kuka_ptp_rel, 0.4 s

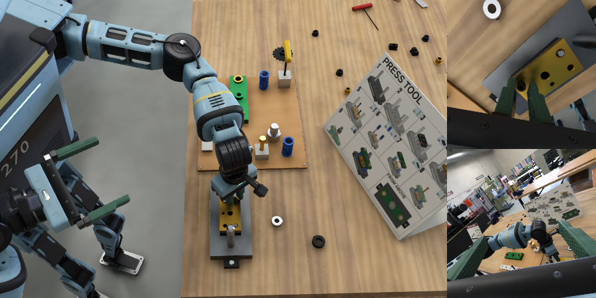R joints 61 31 -16 137 -114 68 37, 410 -86 455, 56 83 -9, 77 -55 -33, 110. L joints 91 22 -89 70 81 -83 -164, 561 142 69, 1 0 -100, -53 -85 -1, 20. Torso joints 502. Base. Camera 771 -382 1102, -24 52 -82, 93 38 -3

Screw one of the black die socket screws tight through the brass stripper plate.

L: PTP_REL {A1 -0.95, A2 -0.23, A3 1.61, A4 -0.24, A5 -1.29, A6 -1.01, A7 44.00}
